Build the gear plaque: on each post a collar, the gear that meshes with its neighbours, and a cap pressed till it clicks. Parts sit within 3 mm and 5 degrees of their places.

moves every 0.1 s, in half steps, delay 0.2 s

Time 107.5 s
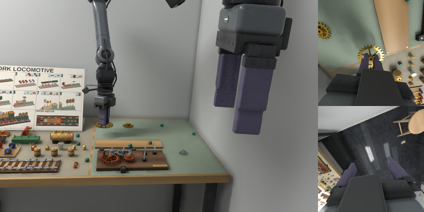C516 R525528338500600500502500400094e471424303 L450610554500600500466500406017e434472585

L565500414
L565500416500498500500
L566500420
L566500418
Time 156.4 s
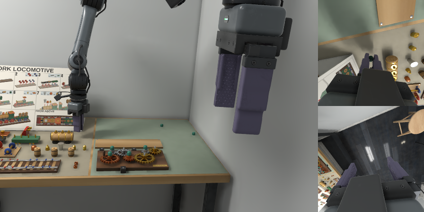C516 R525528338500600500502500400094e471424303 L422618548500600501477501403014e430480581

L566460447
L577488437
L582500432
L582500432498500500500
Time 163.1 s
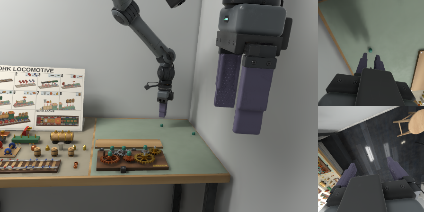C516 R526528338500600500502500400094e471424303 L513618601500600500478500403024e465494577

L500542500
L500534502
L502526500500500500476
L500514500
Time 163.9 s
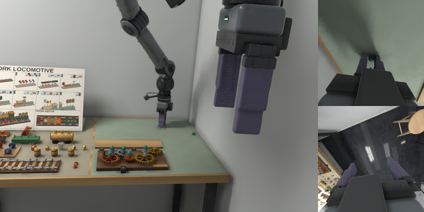C516 R526528338500600500502500400094e471424303 L513628601500600500478500403014e475503568

hold
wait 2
L500480500
L500460498
L497452492500498500500
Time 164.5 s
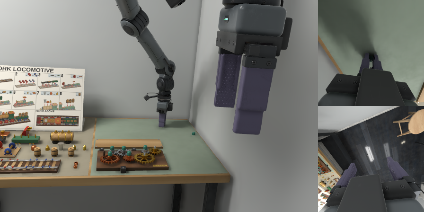C516 R526528338500600500502500400094e471424303 L513627601500600500478500402014e473502570

L498452476500494500500
L496446450500490500500
L494442428500488500500
L493462406498488500500
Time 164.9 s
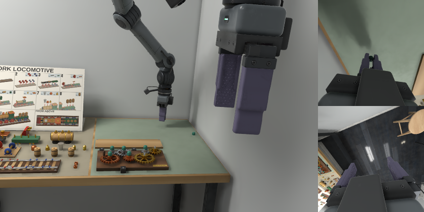C516 R526528338500600500502500400094e471424303 L513616597500600501481501402014e462493578

L492488392498488500500e481492505
L489502386498488500500e483508495
L490502388500488500500e484518488
L490502388500488500500
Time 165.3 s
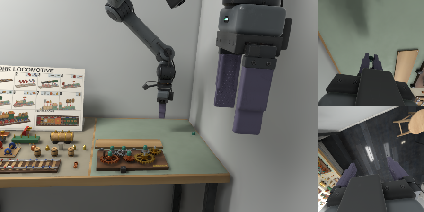C516 R526528338500600500502500400094e471424303 L511610573500600500491500400014e455490580

L492502388500488500500
L490502388498488500500
L490500388498488500500
L490500390500488500500
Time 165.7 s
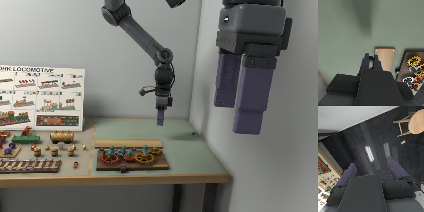C516 R526528338500600500502500400094e471424303 L509610551500600501500501400014e453497576

L492502388500488500500
L492504392500488500500
L492504400500488500500
L492506426500490500500
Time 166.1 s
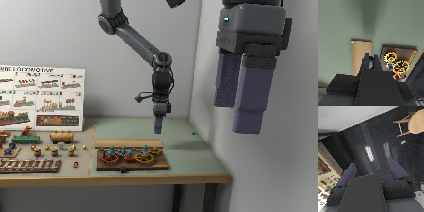C516 R525528338500600500502500400094e471424303 L506610526500600500509500400014e451507566

L495506456500492500500
L499502482
hold
hold
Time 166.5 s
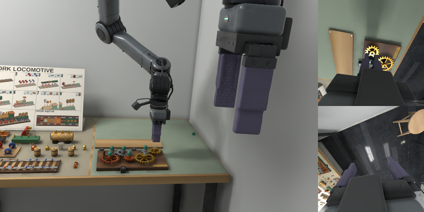C516 R525528338500600500502500400094e471424303 L505611512500600500516500401014e451513560

hold
L500512500
L500522500
L500520500
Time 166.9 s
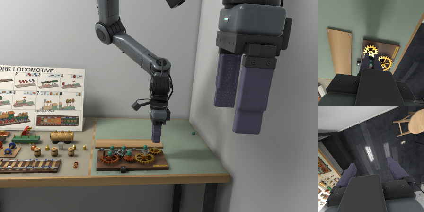C516 R526528338500600500502500400094e471424303 L505612512500600500516500401014e451513560

L500516502
L500516500
L500516498
L500514500
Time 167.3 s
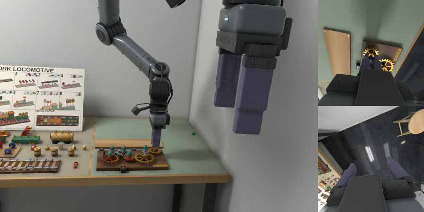C516 R526528338500600500502500400094e471424303 L505617512500600500516500401014e451514559

L500514500
L500512500
L500510500
L500504500
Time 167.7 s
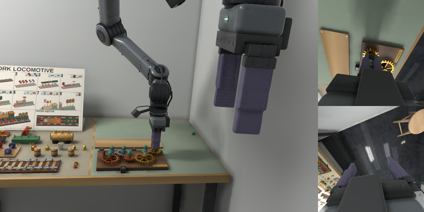C516 R525528338500600500502500400094e471424303 L505618512500600500516500401014e451514558

L500498500500500500510
L500496500
hold
hold
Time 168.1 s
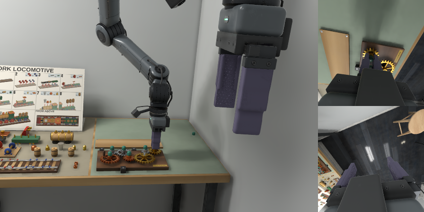C516 R526528338500600500502500400094e471424303 L505618512500600500516500401014e451514558

hold
hold
L500486500
L501472504
L511474518501500496500
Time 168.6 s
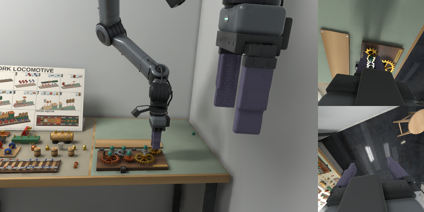C516 R526528338500600500502500400094e471424303 L505616512500600500516500401024e451514559

L526482536501498494500
L542488560501498494500e517478528
L556492580501500494500
L564494591501500492500
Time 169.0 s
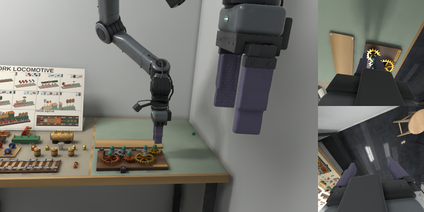C516 R525528338500600500502500400094e471424303 L509612518503600501517500401024e452510563

L562498591501500492500
L562500591503500491500
L564500591502500489500
L564498591500500490500
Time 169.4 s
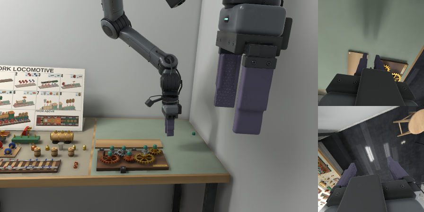C516 R526528338500600500502500400094e471424303 L523611538509600502516500401024e457505569

L562498591501500492500
L562500591503500491500
L562500591503500491500
L561504587503500491500
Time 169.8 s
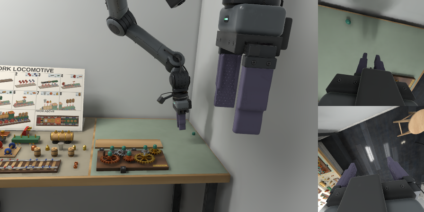C516 R526528338500600500502500400094e471424303 L537611558515599502516500401024e463503570

L558508582503500491500
L540510558501500492500
L524508535501500494500
L509506515
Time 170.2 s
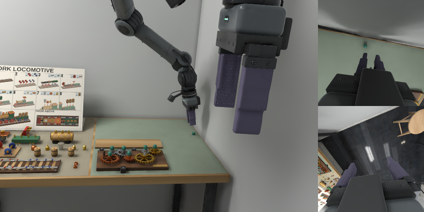C516 R526528338500600500502500400094e471424303 L550612576522598504516500401024e472503569

hold
L500500502
hold
L500504500
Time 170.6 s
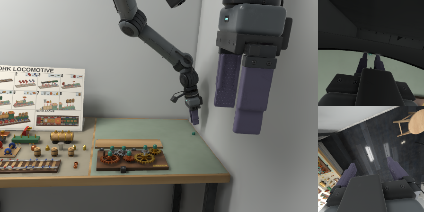C516 R525528338500600500502500400094e471424303 L552613579524597504516500401024e473504568

L498524500
L498544500
L500548498
L500542500
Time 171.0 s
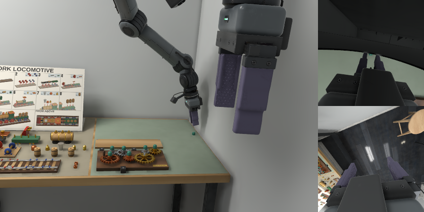C516 R526528338500600500502500400094e471424303 L551617580523597504516500401024e476506565

L500534502
L500524500502500498476
L500514498
L498506500500500500500
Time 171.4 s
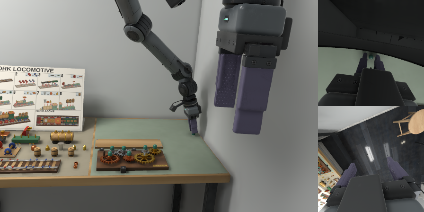C516 R526528338500600500502500400094e471424303 L552626580524597504516500401024e480509560

hold
hold
hold
hold
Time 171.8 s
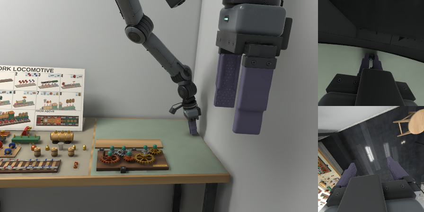C516 R526528338500600500502500400094e471424303 L551627580524597504516500401014e481509559

hold
L500482500
L498460500
L493452495
L487452482e459476537
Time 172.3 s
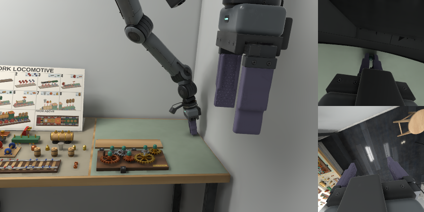C516 R526528338500600500502500400094e471424303 L552624579524597504516500401014e477508563

L475446460
L462440441
L449462423
L441488410
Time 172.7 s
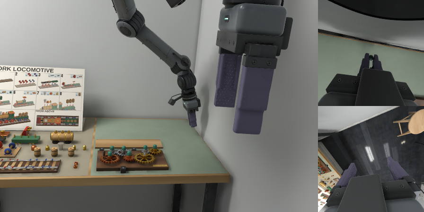C516 R526528338500600500502500400094e471424303 L547612573524597505516501401014e465502571

L438502405
L440504407
L440502407
L440500405e469506495
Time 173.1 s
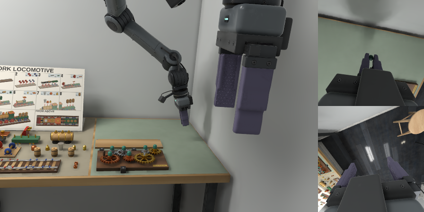C516 R525528338500600500502500400094e471424303 L534609554524597504516500401014e454501572

L438500407e472508492
L440500408e471510486
L438502407e473514482
L438502407e474516480
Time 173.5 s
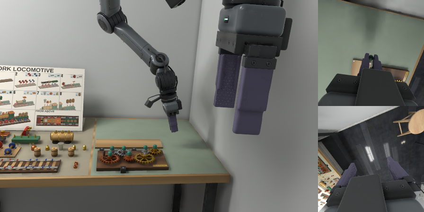C516 R526528338500600500502500400094e471424303 L521609533524597504516500401014e447503571

L438500407e478518477
L440500408e484520474
L443504410e491524473
L446506416e499526472
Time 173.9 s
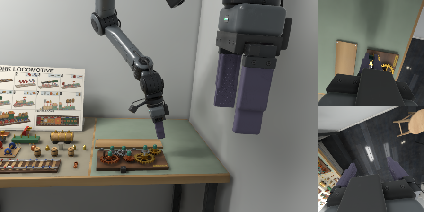C516 R526528338500600500502500400094e471424303 L505609510524597504516500401014e442506566

L459506438e504522477
L476506463
L490504486
hold
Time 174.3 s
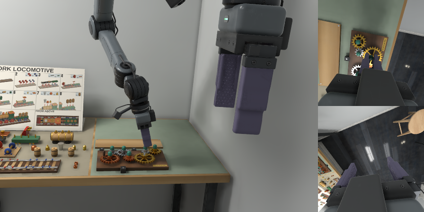C516 R525528338500600500502500400094e471424303 L496610497524597504516500401014e443511561

hold
hold
L500510500
L498520500
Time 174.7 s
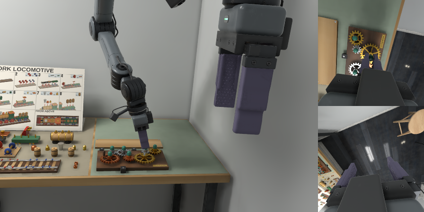C516 R525528338500600500502500400094e471424303 L496611496524597504516500401014e443511560

L500522498
L500518500
L500516500
L500514500
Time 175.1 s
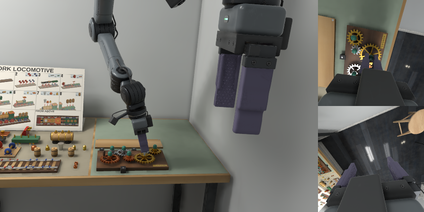C516 R526528338500600500502500400094e471424303 L496615496524597504516500401014e443513558

L500516500
L500516500
L500512500
hold
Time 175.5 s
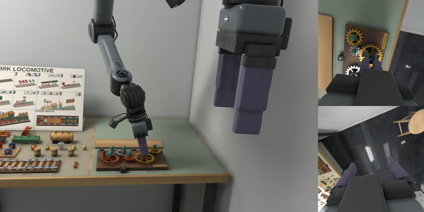C516 R525528338500600500502500400094e471424303 L495617496525597504516500401014e443514557

L500504500
L502498500500500502510
L502496500
hold
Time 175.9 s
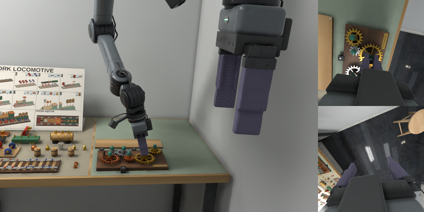C516 R525528338500600500502500400094e471424303 L495617496524597504516500401014e443514557

hold
hold
hold
L498500500
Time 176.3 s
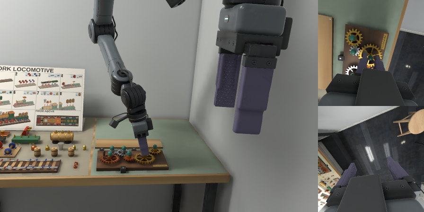C516 R526528338500600500502500400094e471424303 L496617496524597504516500401024e443514557

hold
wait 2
L500478500
L500458500500500500540
L496456503500500500540
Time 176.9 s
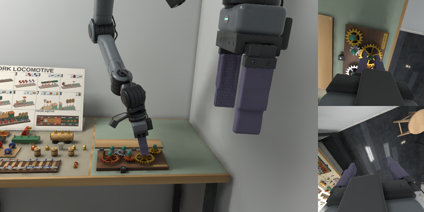C516 R526528338500600500502500400094e471424303 L495613496524597504516500401024e443513558

L490458502500500500540
L477444506500500500540e502470534
L463428508500500500540
L451424512500500500540
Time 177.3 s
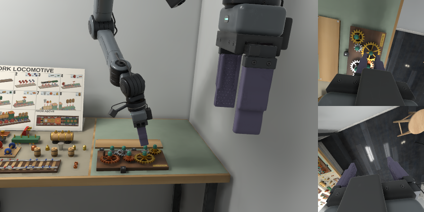C516 R526528338500600500502500400094e471424303 L492601497524597504516500401038e442508564

L447428511500500500540
L457446511500500500535
L473468509
L486486502
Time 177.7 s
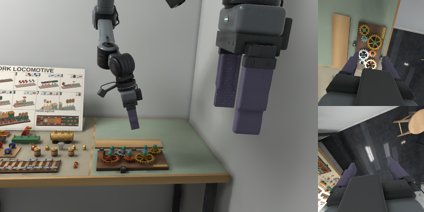C516 R526528338500600500502500400094e471424303 L483588499524597503516500401083e443500572

hold
hold
hold
hold
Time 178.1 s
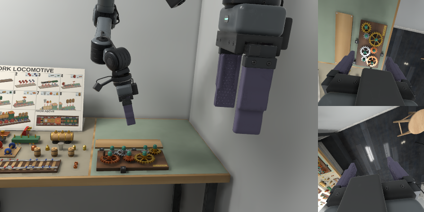C516 R526528338500600500502500400094e471424303 L481586499524597504516500401094e443500572

hold
hold
hold
hold
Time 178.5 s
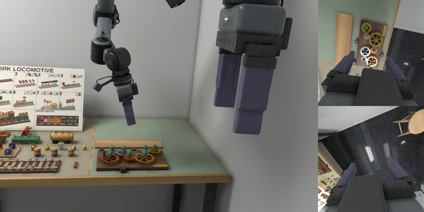C516 R526528338500600500502500400094e471424303 L481586499524597504516500401094e443500572

hold
hold
hold
hold
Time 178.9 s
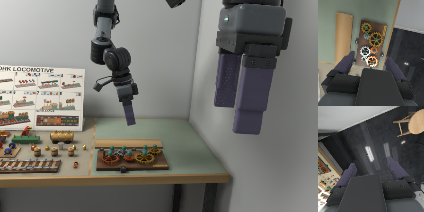C516 R526528338500600500502500400094e471424303 L481586499524597504516500401094e443500572

done
